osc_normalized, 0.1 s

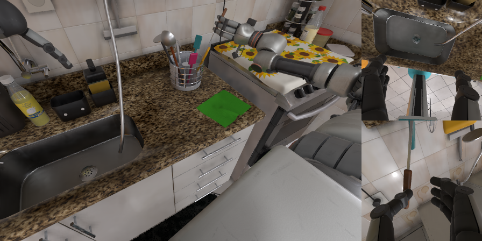R 644 -669 276, 97 20 13, -23 94 25, 34, tips 0 -27 145, 23 25 147, 0 25 147, -23 25 147. L 604 11 316, 0 0 -100, 0 -100 0, 126, tips 0 76 145, 23 -74 147, 0 -74 147, -23 -74 147. Camera 113 -48 532, 54 -41 -73, -61 -80 0

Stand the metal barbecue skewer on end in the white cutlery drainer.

[-0.012, -0.006, -0.002, 0.000, 0.000, 0.000, 0.40, 0.000, -0.011, -0.003, 0.000, 0.014, -0.001, 0.000, 0.018, -0.001, 0.000, 0.017, 0.000, 0.000, 0.000, 0.000, 0.000, 0.000, 0.000, -1.00, 0.000, 0.000, 0.000, 0.000, 0.000, 0.000, 0.000, 0.000, 0.000, 0.000, 0.000, 0.000]
